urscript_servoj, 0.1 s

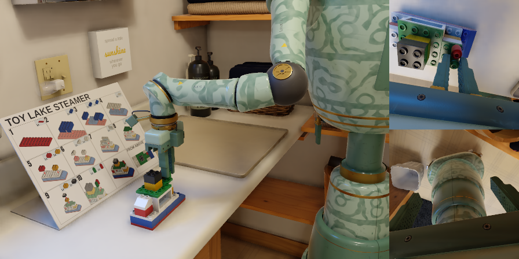R joints -1 2 -43 96 37 -114 80, 250 -35 15, 0 0 -100, 0 -100 0, 110. L joints -47 8 67 104 81 -107 30, -59 570 100, 0 0 -100, 82 -58 0, 14. Torso joints 528. Base. Camera -943 589 522, 94 -10 -34, -12 -99 -5
servoj([-0.0140, 0.0308, -0.7455, 1.6703, 0.6540, -1.9872, 1.4009]) # right
rq_move(0) # right
servoj([-0.8188, 0.1468, 1.1769, 1.8096, 1.4062, -1.8595, 0.5240]) # left
rq_move(222) # left
set_torso([0.528])
set_base([0.000, 0.000, 0.0000])

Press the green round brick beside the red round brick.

servoj([-0.0137, 0.0297, -0.7459, 1.6694, 0.6533, -1.9878, 1.4016]) # right
servoj([-0.8130, 0.1478, 1.1737, 1.7995, 1.3975, -1.8531, 0.5175]) # left
rq_move(254) # left
set_base([0.000, 0.000, 0.0004])
